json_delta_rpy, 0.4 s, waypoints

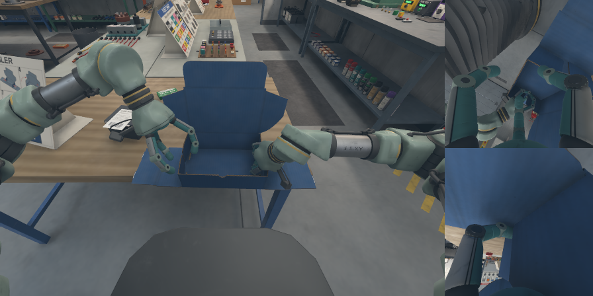R 505 -120 7, 50 16 -85, 2 98 20, 0, tips 0 -11 130, 3 4 132, -7 4 132. L 411 115 136, -28 -40 -87, 55 68 -49, 72, tips 0 44 147, 38 -22 147, -38 -22 146. Base. Head 0 46. Camera 104 0 491, 69 0 -72, 0 -100 0

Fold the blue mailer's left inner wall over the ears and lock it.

{"right": {"position": {"x": 0.3, "y": 0.8, "z": -12.0}, "rotation": {"roll": -0.3, "pitch": -1.3, "yaw": -0.5}, "grip": 0.04, "thumb": {"thumb_x": 0.0, "thumb_y": 12.4, "thumb_z": -7.9}, "index": {"index_x": -16.4, "index_y": -12.1, "index_z": -18.0}, "middle": {"middle_x": 18.3, "middle_y": -11.2, "middle_z": -17.9}}, "left": {"position": {"x": -0.9, "y": 102.3, "z": -14.3}, "rotation": {"roll": -1.9, "pitch": -1.9, "yaw": 25.5}, "thumb": {"thumb_x": 0.0, "thumb_y": 0.0, "thumb_z": 0.1}, "middle": {"middle_x": -0.3, "middle_y": -0.1, "middle_z": 0.0}}}
